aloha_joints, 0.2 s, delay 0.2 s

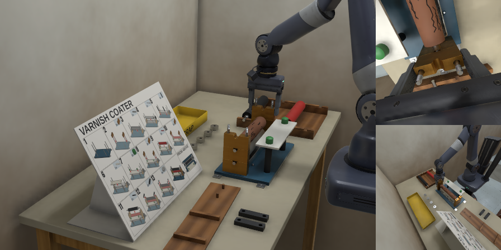R joints 18 26 100 0 54 72, 431 -122 122, 0 0 -100, 100 -2 0, 76. Torso joints 475. Base. Camera 14 1480 705, 37 -85 -37, -92 -40 2
[0.322, 0.461, 1.737, 0.007, 0.940, 1.260, 0.69, 0.475, 0.000, 0.000, 0.000]

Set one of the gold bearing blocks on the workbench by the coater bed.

[0.323, 0.423, 1.719, 0.006, 0.996, 1.260, 0.60, 0.476, 0.000, 0.000, 0.000]
